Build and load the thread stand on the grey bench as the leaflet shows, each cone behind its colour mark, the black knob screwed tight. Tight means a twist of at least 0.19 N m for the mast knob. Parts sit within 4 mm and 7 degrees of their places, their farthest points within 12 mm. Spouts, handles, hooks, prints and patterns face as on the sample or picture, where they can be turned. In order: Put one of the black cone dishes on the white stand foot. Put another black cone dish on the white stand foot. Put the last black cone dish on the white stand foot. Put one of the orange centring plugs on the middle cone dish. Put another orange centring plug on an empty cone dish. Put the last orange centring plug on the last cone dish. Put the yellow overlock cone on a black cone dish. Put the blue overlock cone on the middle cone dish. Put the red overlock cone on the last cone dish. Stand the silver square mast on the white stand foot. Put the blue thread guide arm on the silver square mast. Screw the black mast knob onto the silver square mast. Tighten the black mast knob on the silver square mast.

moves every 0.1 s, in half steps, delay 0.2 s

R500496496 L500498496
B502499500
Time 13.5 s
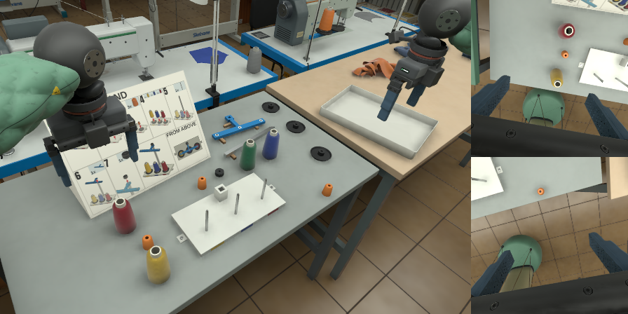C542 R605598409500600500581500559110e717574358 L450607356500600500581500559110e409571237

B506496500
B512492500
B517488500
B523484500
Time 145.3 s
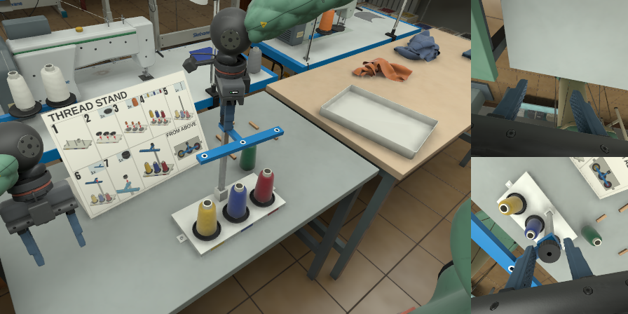C542 R506614409500600500479500598041e617499392 L431643334526590465581500559063e394597229

R504500504500390500500
R502498500500388500500e507564566
R502496496500388500500
R502496496500390500500
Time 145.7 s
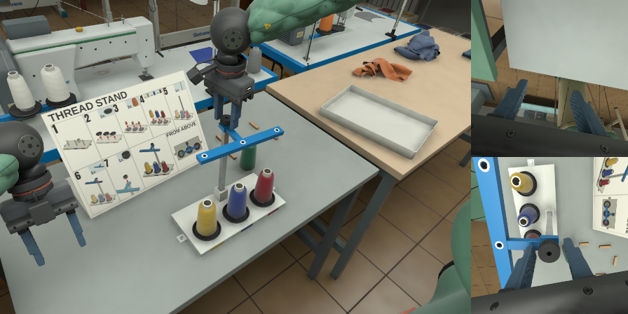C542 R506614409500600500420500560041e623509406 L431643335526590465581500559063e394597229

R504498500500390500500e502560554
R504500500500390500500
R504498500500388500500
R502498500500390500500e495558542
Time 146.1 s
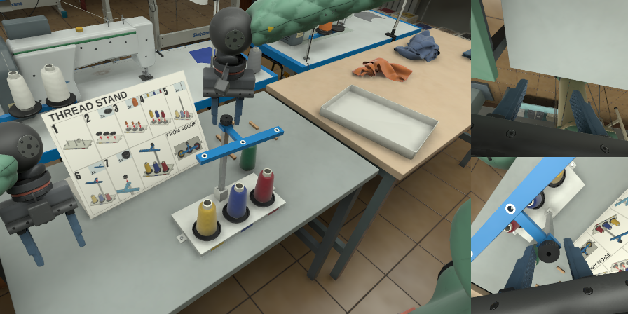C542 R506614408500600501402501483041e627521417 L431643334526590465581500559063e394598229

R502498500498390500500
R502496498498390500500e493552535
R504498500500390500500
R504498500500390500500e490548531
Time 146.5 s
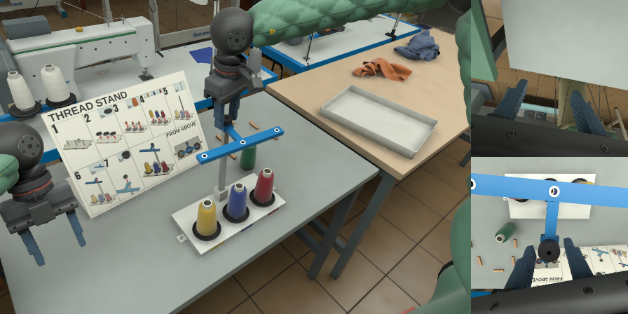C542 R506614409500600500446500416041e629533425 L431643334526590465581500559063e394598229

R504498500500392500500
R502496500500390500500e490546525
R504498498500388500500
R502498498500390500500e488546523
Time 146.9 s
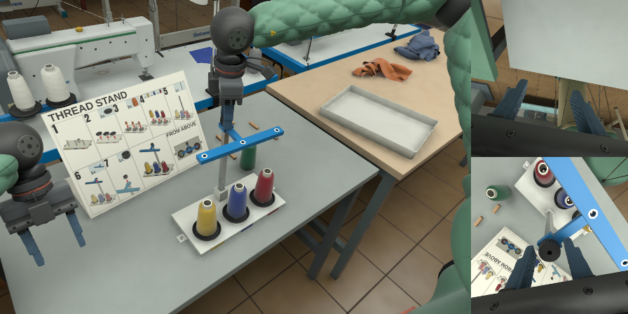C542 R506614409500600500523500403041e630542431 L431643334526590465581500559063e394597229

R504498500500388500500
R504498500498390500500e487542519
R504498500498390500500
R502496498500386500500e485538517
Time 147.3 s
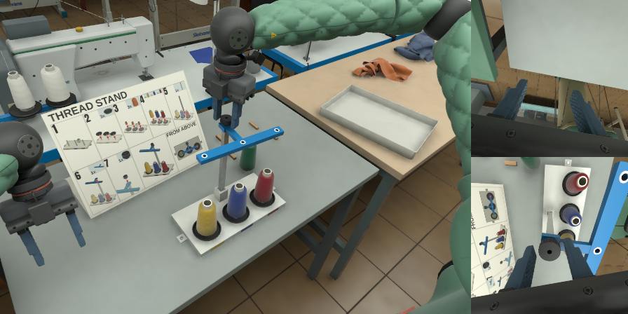C542 R506614408500600501587500451041e630551436 L431643334526590465581500559063e394598229

R502498500500390500500
R502498500500390500500e485536515
R504498500500398500500
R504496498500434500500
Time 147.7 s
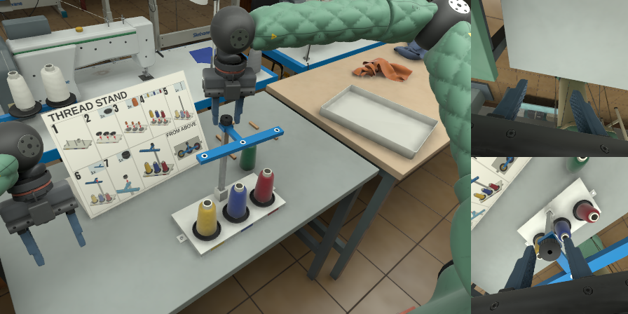C542 R506614408500600500595500530041e629558439 L431643334526590465581500559063e394597229

R504498500500476500500
hold
hold
R502498500500500500477
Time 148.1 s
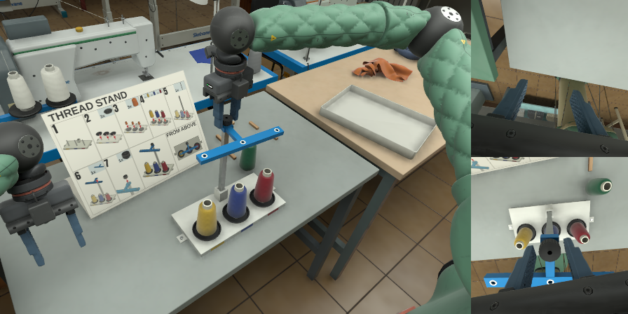C542 R506614409500600500570500572041e628562441 L431643334526590465581500559063e394597229

hold
hold
R504496498
R504496498500508500500
R504496500500544500500e494490496
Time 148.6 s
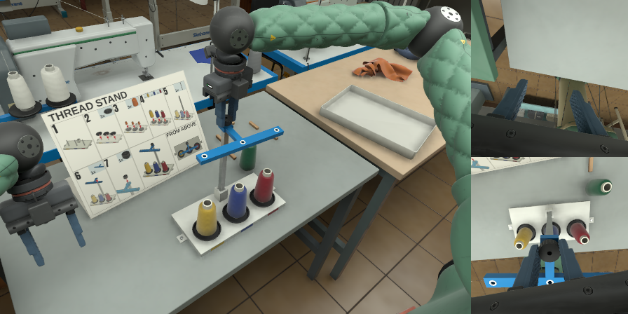C542 R506614409500600500570500572027e628563441 L431643334526590465581500559063e394597229

R504496500500582500500
R504498498500598500500e493472488
R502498498500602500500
R502498500500604500500
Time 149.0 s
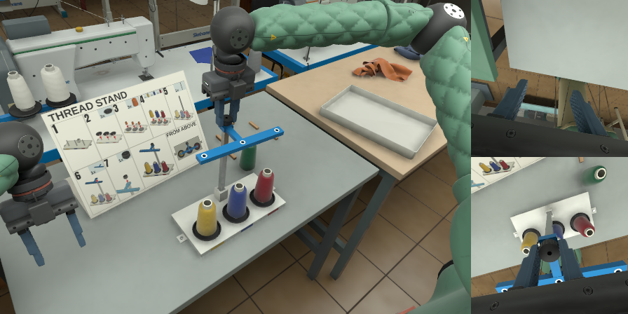C542 R506614409500600500588500547027e629560440 L431643334526590465581500559063e394597229

R504498500500604500500e493474488
R504498500500604500500
R504498500500604500500e491468485
R502498500500606500500
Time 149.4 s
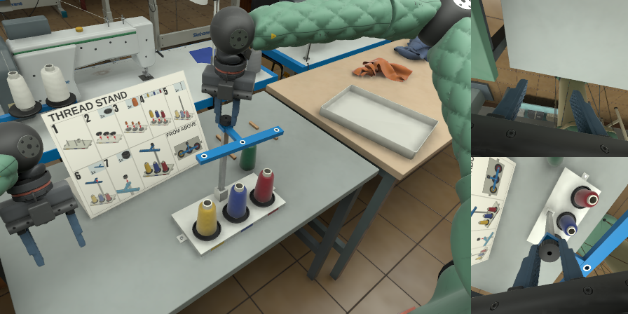C542 R506614409500600500596500474027e629553437 L431643334526590465581500559063e394598229

R504498500500606500500e489468485
R504498500500604500500
R504498500500606500500e489466481
R502498500500604500500
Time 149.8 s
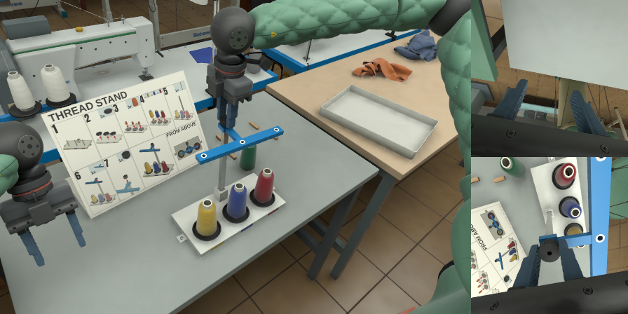C542 R506614408500600500552500414027e630545433 L431643334526590465581500559063e394598229

R502498498500604500500e484462477
R504498500500604500500
R504498500500604500500e484462475
R504500500500604500500
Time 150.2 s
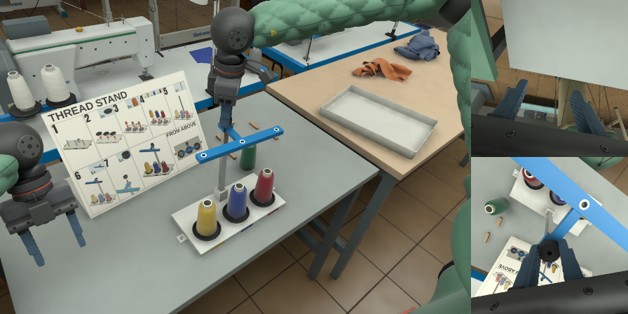C542 R506614409500600500478500403027e629537428 L431643334526590465581500559063e394598229

R502500498500604500500e478458472
R504500500500604500500
R504500500500604500500
R504500500500606500500e473456462
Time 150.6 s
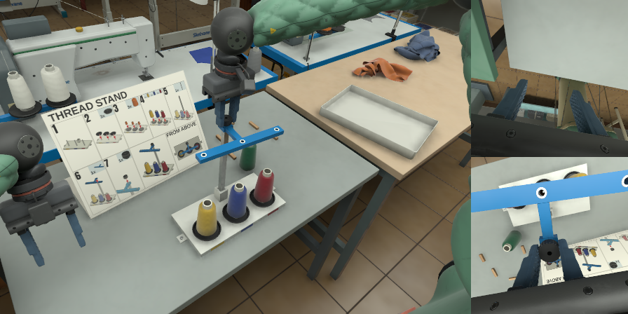C542 R506614409500600500416500446027e629527422 L431643334526590465581500559063e394598229

R502500500500602500500
R502500500500584500500e479488488
R504500500500564500500e489522519
R504500502500544500500e492532527
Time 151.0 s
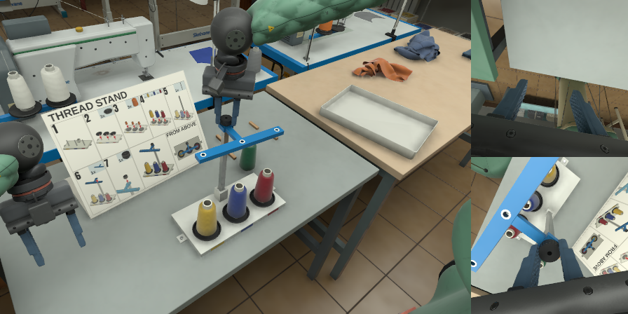C542 R506614408500600500402500517027e626517413 L431643334526590465581500559063e394597229

R504500500500528500500e490524521
R504500500500516500500
hold
hold
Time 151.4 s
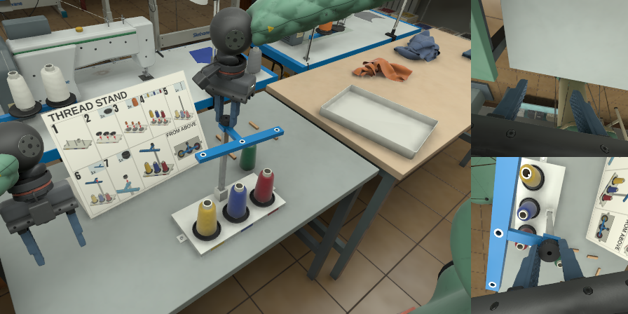C542 R506614409500600500413500549027e627520416 L431643335526590465581500559063e394598229

hold
R502500498500488500500
R502500498500478500500
R504500500500482500500
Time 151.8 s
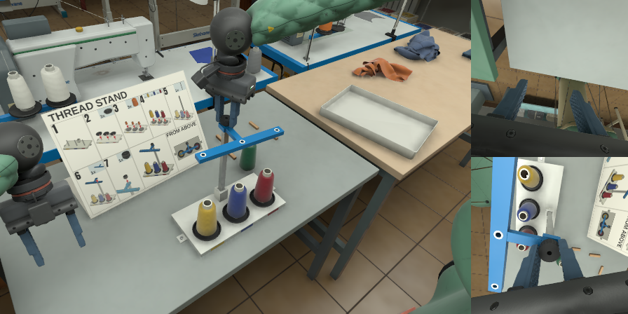C542 R506614409500600501414500552027e627520416 L431643334526590465581500559063e394598229

R504500500
hold
hold
R502500500500498500540
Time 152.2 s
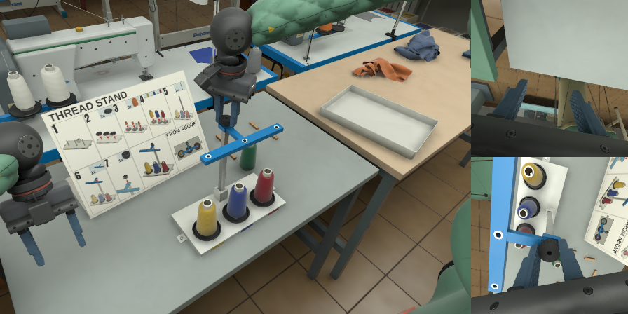C542 R506614409500600501410500543027e627522417 L431643334526590465581500559063e394598229

R502500500500498500540
R504500500500498500540
R504500498500498500540
R502496498500498500522
hold
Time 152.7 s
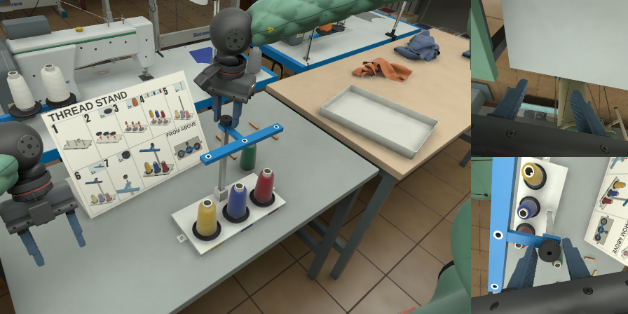C542 R506614409501600501410500543048e627522417 L431643334526590465581500559063e394598229

R504490500
R504478500
R510456503
R521430508
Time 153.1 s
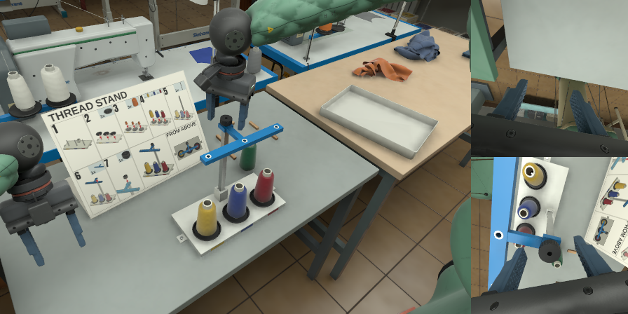C542 R506614408501600501409501542070e627522417 L431643334526590465581500559063e394598229

R537420517
R558418528
R573432537e568504497
R581450540e571516505
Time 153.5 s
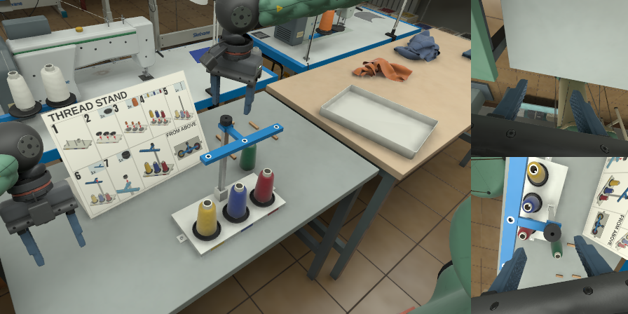C542 R510602410501600501409500542070e634519415 L431643334526590465581500559063e394597229

R577468538e568544525
R569480535e558552530
R550490526e537534517
R533492516500500500500
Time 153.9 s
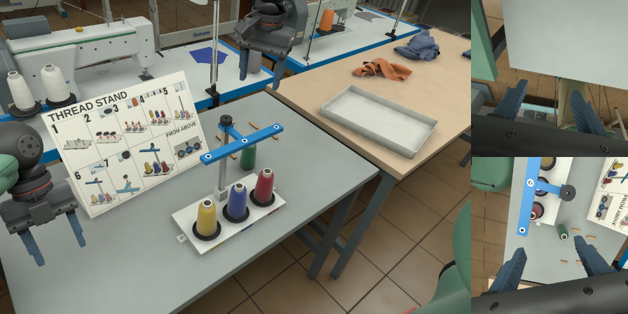C542 R525590418500600501409500542070e652523416 L431643334526590465581500559063e394597229

R519496507
R510496501
R504498500
hold
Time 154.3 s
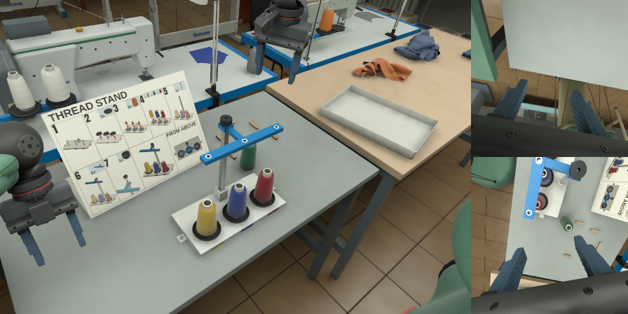C542 R533589422500600500409500542070e660528417 L431643334526590465581500559063e394598229

hold
hold
hold
hold
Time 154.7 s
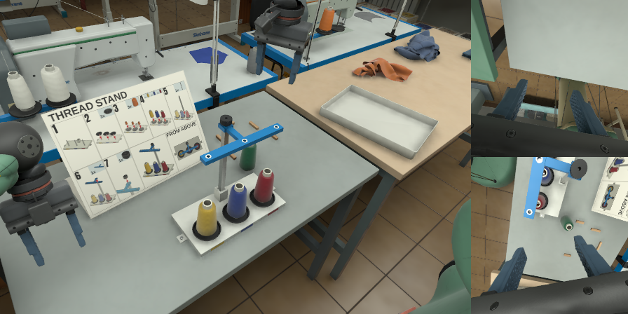C542 R533589422500600500409500542070e660528417 L431643334526590465581500559063e394598229

hold
hold
hold
hold
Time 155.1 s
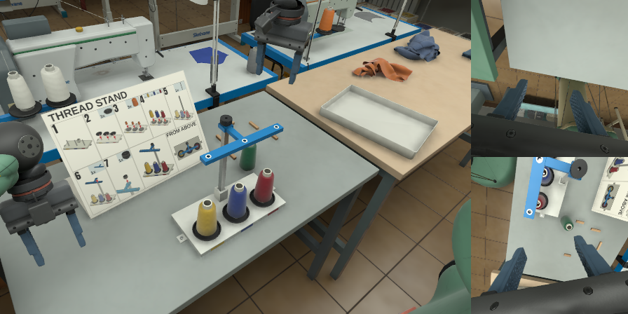C542 R533589422500600500409500542070e660528417 L431643334526590465581500559063e394598229

hold
hold
hold
hold
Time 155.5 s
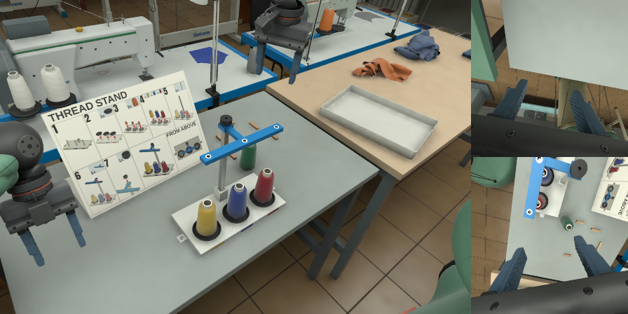C542 R533589422500600500409500542070e660528417 L431643334526590465581500559063e394598229

done
